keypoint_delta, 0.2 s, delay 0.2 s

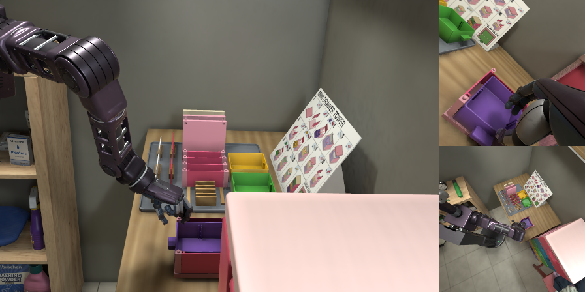R -76 631 952, 16 99 -1, 99 -16 5, 29, tips 13 18 105, 20 60 105, 5 60 105, -8 34 54, -18 33 50. Base. Camera 1525, 2 42 91, 100 -5 0

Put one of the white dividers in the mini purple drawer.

R500500500505500501496501501t500500500i500500500m500500500r500500500l500500500 B487520535
